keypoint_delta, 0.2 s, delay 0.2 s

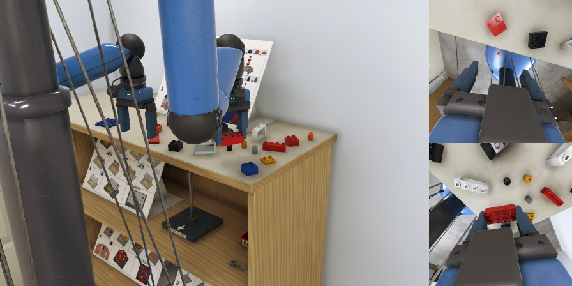R 30 391 1057, 0 100 0, 91 0 42, 62. L -222 392 1122, 0 100 0, 81 0 -59, 94. Base. Camera 458, -1 36 93, 100 3 0

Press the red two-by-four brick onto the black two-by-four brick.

R483486577502500548495500451 L500500501 B500500500
